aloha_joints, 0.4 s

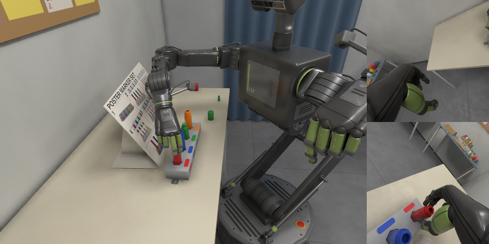R joints 96 24 -90 91 102 -56 -10, 481 35 107, 0 0 -100, 25 97 0, 32, tips 15 24 124, 24 70 126, 6 70 125, -10 40 66, -21 39 59. L joints 130 88 -79 109 98 -102 18, 340 430 301, 0 0 -100, -100 9 0, 27, tips 15 -17 125, 15 -75 125, 6 -44 74, -10 -41 66, -21 -39 59. Torso joints 280. Base. Camera 700 627 599, -34 -78 -53, -89 44 -8
[2.271, 1.543, -1.384, 1.897, 1.703, -1.783, 0.307, 0.28, 0.015, -0.017, 0.125, 0.015, -0.075, 0.125, 0.006, -0.044, 0.074, -0.010, -0.041, 0.066, -0.021, -0.039, 0.059, 1.670, 0.426, -1.562, 1.590, 1.772, -0.982, -0.182, 0.33, 0.015, 0.024, 0.124, 0.024, 0.070, 0.126, 0.006, 0.070, 0.125, -0.010, 0.040, 0.066, -0.021, 0.039, 0.059, 0.280, 0.000, 0.000, 0.000]

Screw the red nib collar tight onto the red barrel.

[2.291, 1.542, -1.404, 1.895, 1.704, -1.785, 0.307, 0.28, 0.015, -0.017, 0.125, 0.015, -0.076, 0.125, 0.006, -0.044, 0.074, -0.010, -0.041, 0.065, -0.021, -0.039, 0.059, 1.576, 0.220, -1.413, 1.148, 2.094, -1.444, -1.149, 0.33, 0.015, 0.024, 0.125, 0.024, 0.070, 0.126, 0.006, 0.069, 0.125, -0.010, 0.040, 0.065, -0.021, 0.039, 0.059, 0.279, 0.000, 0.000, 0.000]
